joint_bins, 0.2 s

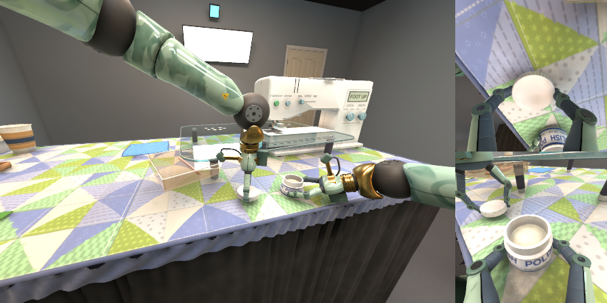R joints 59 14 -78 47 140 -54 -8, 463 64 13, -3 93 -37, 100 4 0, 40, tips 0 -28 96, 0 23 96. L joints 98 39 -124 101 -91 59 79, 386 149 18, 0 0 -100, 95 31 0, 40, tips 0 28 96, 0 -23 96. Torso joints 493. Camera 114 46 214, 82 46 -33, 49 -87 0

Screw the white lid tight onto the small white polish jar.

128 128 128 128 128 128 128 77 128 128 128 128 128 128 133 130 130 132 131 133 128 76 128 128 128 128 128 128 128
